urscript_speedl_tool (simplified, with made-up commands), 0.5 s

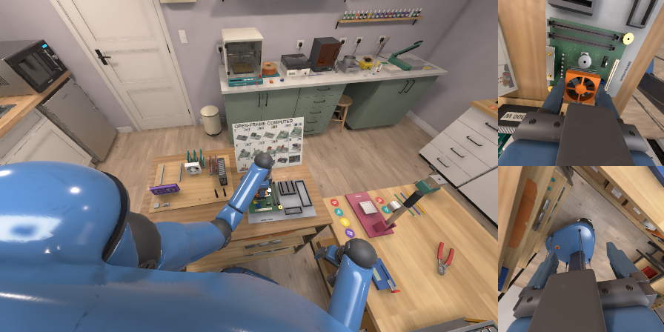R 317 748 96, 0 100 0, 82 0 -58, 94. L 59 743 427, 0 100 0, 12 0 -99, 57. Base. Head 20 52. Camera 1703, 0 79 61, 100 0 0

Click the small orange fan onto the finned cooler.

right: speedl(in_tool([0.000, 0.000, 0.000, 0.00, 0.00, 0.00]), a=5)
right: rq_move(0)
left: speedl(in_tool([0.000, -0.002, 0.012, 0.00, 0.00, 0.00]), a=5)
left: rq_move(128)
set_base([0.000, 0.000, 0.000])
set_head([0.00, 0.00])
